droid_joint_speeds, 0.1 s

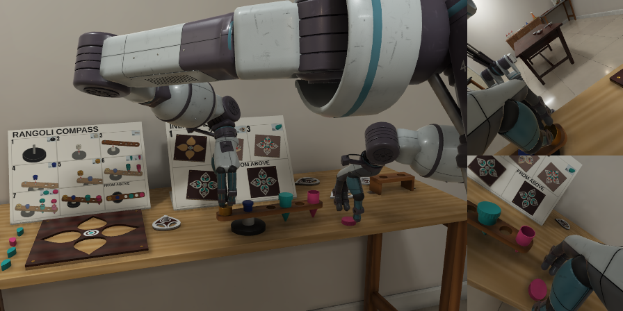R joints 55 43 -65 131 12 -89 72, 528 -78 42, -1 -1 -100, 100 0 -1, 65, tips 21 15 153, 34 101 154, 10 100 155. L joints 108 51 -107 99 111 -95 -134, 563 284 101, 0 -1 -100, 100 0 0, 7, tips 21 -44 153, 34 -72 154, 9 -72 154. Torso joints 477. Base. Camera -558 493 514, 95 -20 -25, -21 -98 -2

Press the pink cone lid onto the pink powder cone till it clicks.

[-0.05, -0.01, -0.04, -0.01, -0.13, 0.05, 0.03, 0.46, 0.000, 0.000, 0.000, 0.000, 0.000, 0.000, 0.000, 0.000, 0.000, 0.00, 0.00, 0.00, 0.00, 0.00, 0.00, 0.00, 0.93, 0.000, 0.000, 0.000, 0.000, 0.000, 0.000, 0.000, 0.000, 0.000, 0.000, 0.000, 0.000, 0.00]
